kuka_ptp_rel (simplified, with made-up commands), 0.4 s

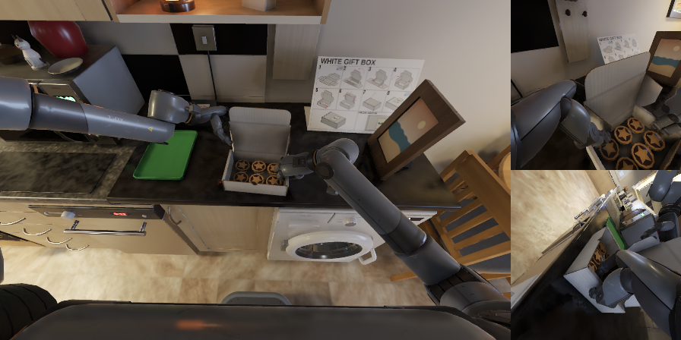R joints 12 39 -27 120 56 -66 -47, 512 -106 47, 33 1 -94, 10 99 5, 3, tips 16 39 122, 25 58 124, 6 59 123, -14 43 56. L joints 100 66 -127 101 32 14 109, 605 81 164, -17 -55 -82, -91 40 -8, 48, tips 19 -11 124, 26 -76 125, 6 -75 124, -13 -40 66. Torso joints 756. Base. Head 1 52. Camera 122 2 590, 61 1 -79, 1 -100 0

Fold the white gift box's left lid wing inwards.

R: GRIP(0.0)
L: PTP_REL {A1 14.64, A2 -2.63, A3 -16.18, A4 0.67, A5 -5.78, A6 -0.26, A7 6.37}
L: GRIP(36.2)
L: SET_thumb({thumb_x -0.5, thumb_y -7.1, thumb_z -0.5})
L: SET_index({index_x 0.0, index_y 2.2, index_z -0.5})
L: SET_middle({middle_x 0.0, middle_y 1.4, middle_z -0.6})
L: SET_ring({ring_x 0.0, ring_y 0.0, ring_z -1.0})
